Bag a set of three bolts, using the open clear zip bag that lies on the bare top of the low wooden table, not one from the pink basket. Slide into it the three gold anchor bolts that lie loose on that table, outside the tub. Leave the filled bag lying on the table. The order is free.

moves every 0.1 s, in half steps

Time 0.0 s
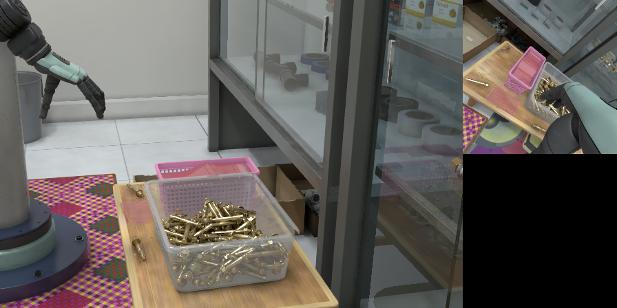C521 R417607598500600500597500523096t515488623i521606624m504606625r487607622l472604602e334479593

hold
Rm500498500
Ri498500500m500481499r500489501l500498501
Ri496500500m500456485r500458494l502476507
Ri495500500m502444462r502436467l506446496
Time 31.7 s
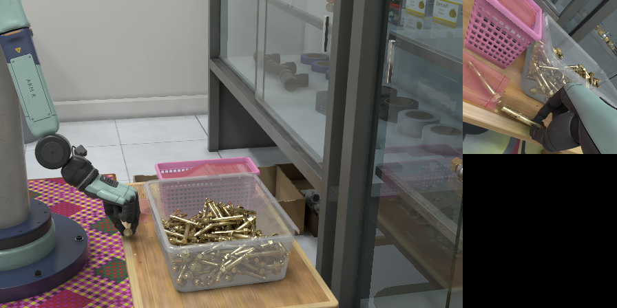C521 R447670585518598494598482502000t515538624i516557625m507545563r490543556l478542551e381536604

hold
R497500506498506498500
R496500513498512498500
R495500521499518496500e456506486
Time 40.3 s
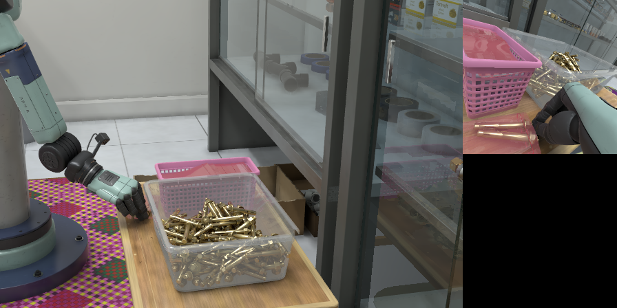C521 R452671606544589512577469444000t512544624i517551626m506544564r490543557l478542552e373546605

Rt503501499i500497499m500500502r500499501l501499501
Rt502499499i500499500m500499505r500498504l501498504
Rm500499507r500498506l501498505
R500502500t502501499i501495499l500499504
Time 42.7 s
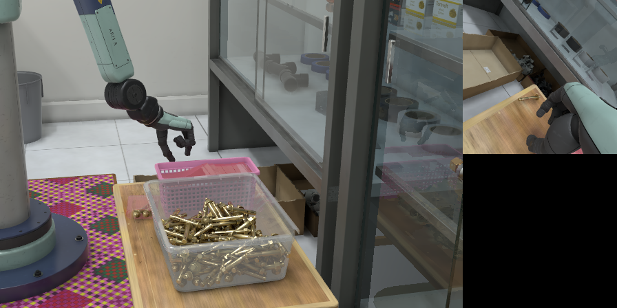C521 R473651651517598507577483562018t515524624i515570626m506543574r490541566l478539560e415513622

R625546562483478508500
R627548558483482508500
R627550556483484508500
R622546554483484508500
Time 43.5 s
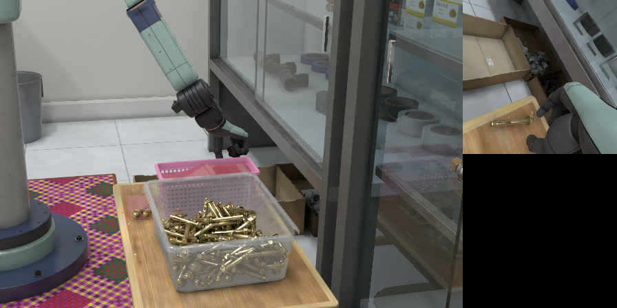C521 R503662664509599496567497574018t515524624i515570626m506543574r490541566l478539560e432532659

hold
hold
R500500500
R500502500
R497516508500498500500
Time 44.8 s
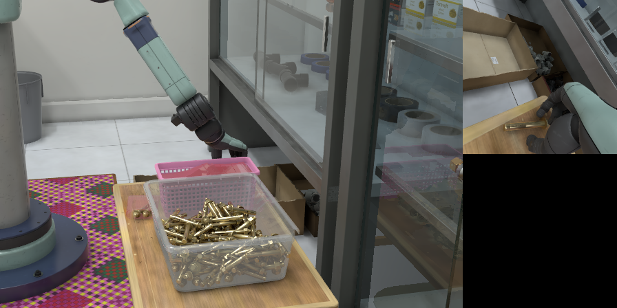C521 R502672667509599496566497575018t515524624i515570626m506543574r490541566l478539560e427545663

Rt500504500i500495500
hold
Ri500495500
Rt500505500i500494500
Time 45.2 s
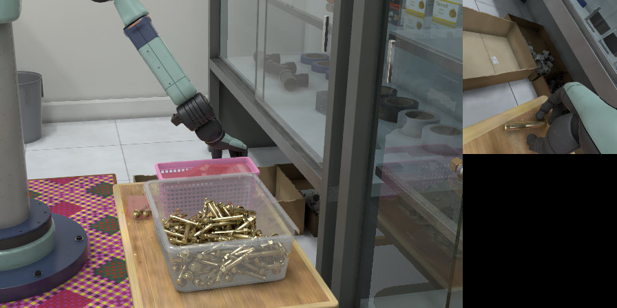C521 R502672667509599495566497575014t515525624i515566626m506543574r490541566l478539560e427544663

Rt500505500i500495500
Ri500494500
Rt500506500i500494500
Rt501506500i501494500
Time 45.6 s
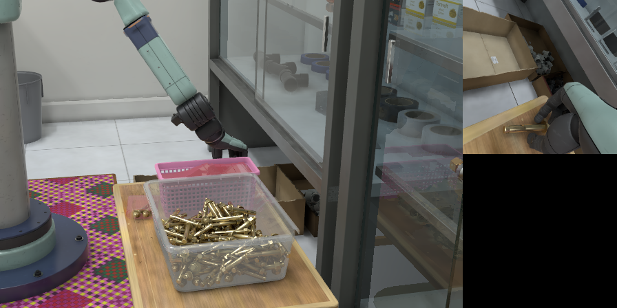C521 R502671667509599495566497575009t515527625i516559626m506543574r490541566l478539560e427544663

Rt501507500i501494500
Rt501508499i501494499
Rt500509499
Rt501507498i501495498
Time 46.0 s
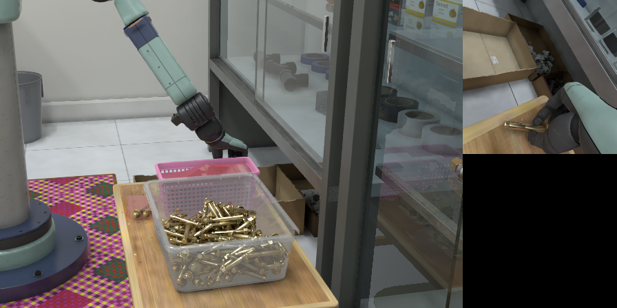C521 R503671667509599495566497575003t514531625i516554626m506543574r490541566l478539560e427544663

Rt502513496i502489496m500500498r500500498l501501498
Rt503519493i503483493m500500497r500500497
Rt503521493i503481492m500500497l501501497
Rm500500497r500500497
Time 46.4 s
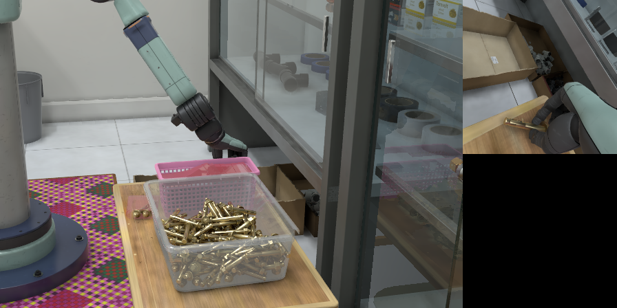C521 R503672667509599495566497575000t515533624i518552625m506543571r490541564l479540557e427545663

Rm500500497r500500497l500500498
Rm500500497l500500498
Rm500500497r499500497l500500498
hold
Rm500500497r500500497l500501498
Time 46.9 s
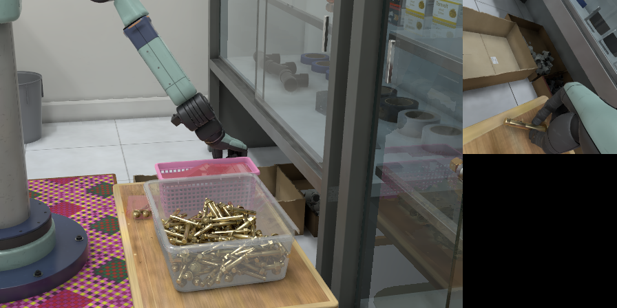C521 R503672667509599495566497575000t514533624i518552625m506544566r490540559l479540554e427545663

R498502500
R498496500t504519493m500500497r500501497l500501498
R498490498
R495484495e510472483
R488480487m500501499r500501499l500501499e511460474
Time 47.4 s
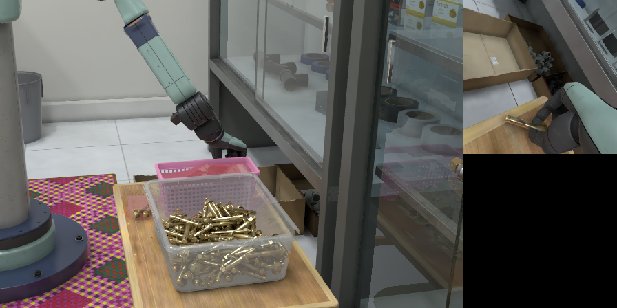C521 R502671667509599496566497575000t516534624i518553626m506544564r490541557l478541552e428543662

R475478479e511450462
R458476471500502498500
R439476466503506496500
R418476463509516489500
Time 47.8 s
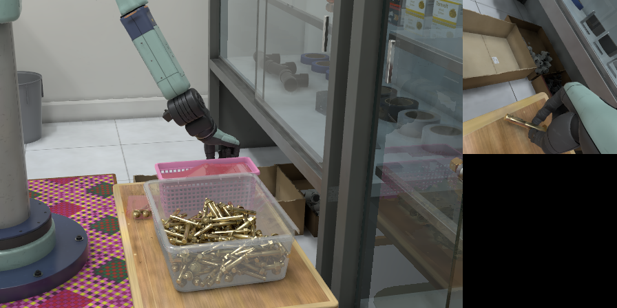C521 R497667663511599495567496574000t516534624i518553626m506545563r490542556l478542551e429534654

R394474462515528480500
R378472460521538473500e382484302
R368468461524544469500e351508306
R367466459523546465500
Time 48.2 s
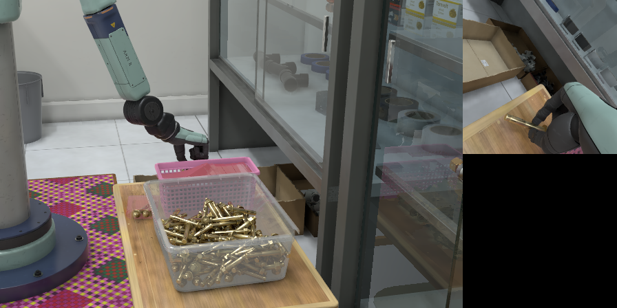C521 R478663657523597502578480559000t516534624i518553626m506545563r490542556l478542551e414529625

R365468458523546465500
R368474449522548467500
R376480436516552472500e351540425
R388484420513558476500e355540441
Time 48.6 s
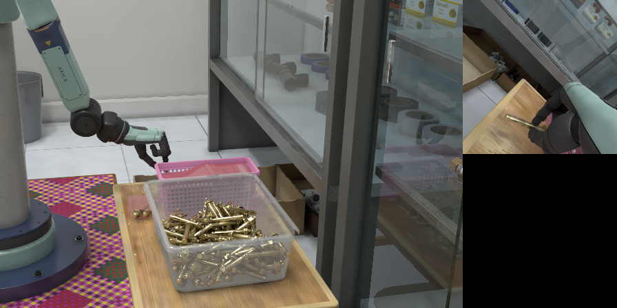C521 R458657649542590505585458532000t516534624i518553626m506545563r490542556l478542551e389534607

R403490406508560483500e365534454
R421496394505560491500e385524467
R446502382502556500500
R469506373503550510500
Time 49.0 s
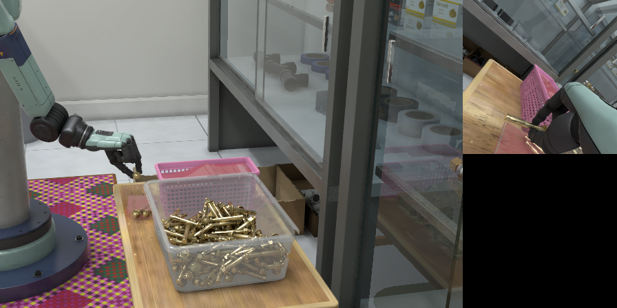C521 R444656632548587493588452501000t516534624i518553626m506545563r490542556l478542551e369538600

R488510366504544518500
R499512361505536524500e490468485
R507514360506528527500e504462487
R512516361506520527500e515462490
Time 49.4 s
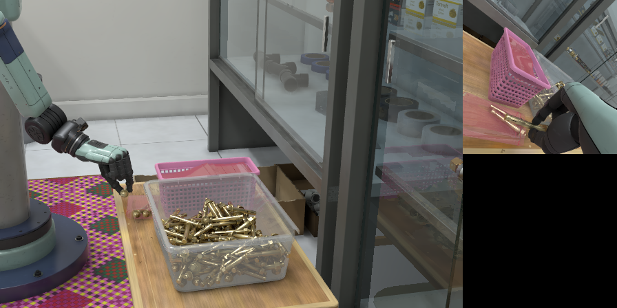C521 R442658610536592486590462480000t516534624i518553626m506545563r490542556l478542551e365534598

R515520371506514527500e525468495
R514528393505508525500e527488502
R515542431504506518500e524516513
R516550468
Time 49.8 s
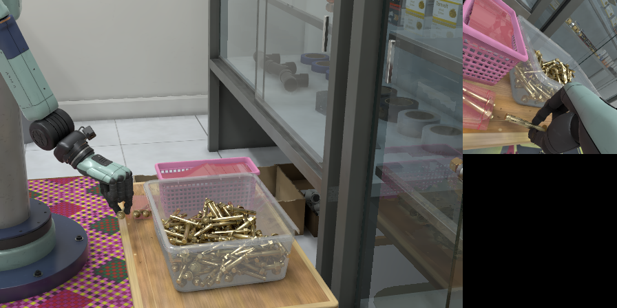C521 R444662591522597487593476473000t516534624i518553626m506545563r490542556l478542551e369531597

R516554496501502504500
R510542503500500502500
R507526505
hold
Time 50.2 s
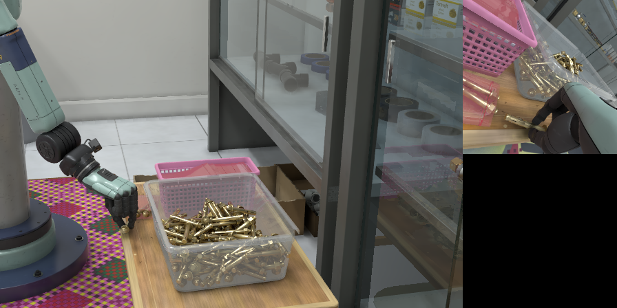C521 R446670590520597488594478472000t516534624i518553626m506545563r490542556l478542551e372538601

hold
hold
R504500503496502488500
R509500509495502476500
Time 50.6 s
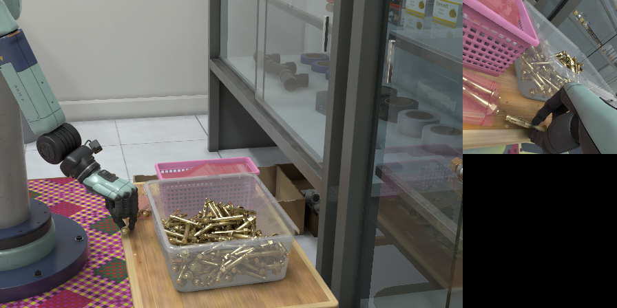C521 R446670591520597487593477472000t516534624i518553626m506545563r490542556l478542551e372539601

R512502513493504467500t502517494i502481491r499501499e480548517
R514502514493504465500e499546522
R515504518494504469500e538534529
R519502518495504475500e567518535
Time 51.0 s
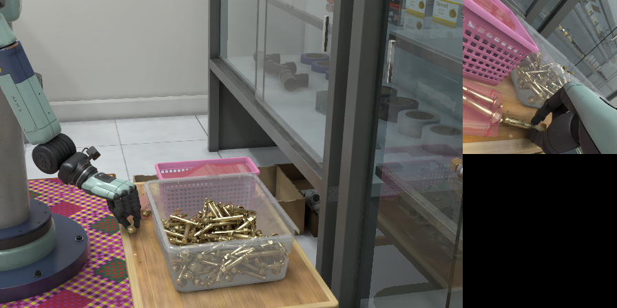C521 R449670593538591483587459472000t515534624i519552626m506545563r489543556l478542551e371546604

R517502518498502482500e567508529
R513502518t504518494i501481491e549504522
R507502519499502496500e530500514
R505502520e523498509
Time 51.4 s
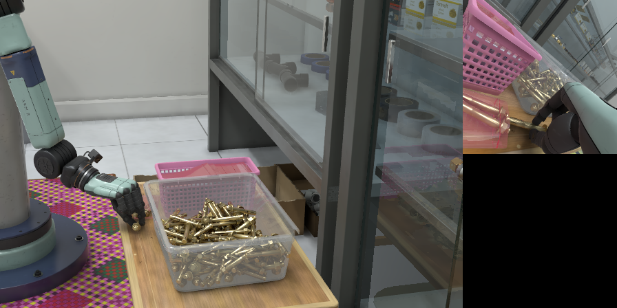C521 R452670595545588482583452471000t515534624i516552625m506545563r489543556l478542551e380547608

R503502520t504518494i503482492e517498508
R503502520500502500500
hold
Ri501480491
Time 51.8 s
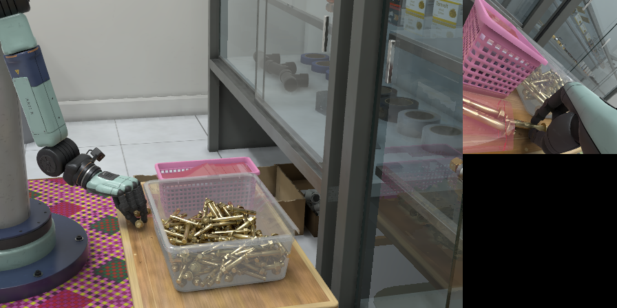C521 R452670598544588481582452470000t516534624i520553626m506545563r489543556l478542551e382546609

hold
hold
Rt505517494i503481491
hold
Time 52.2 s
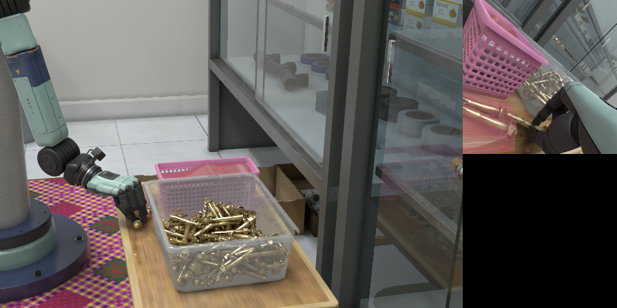C521 R452670599544588481582452470000t516534624i516553626m506545563r489543556l478542551e382546609

R501502506
R502500512
R503500520t501517495
R503500522
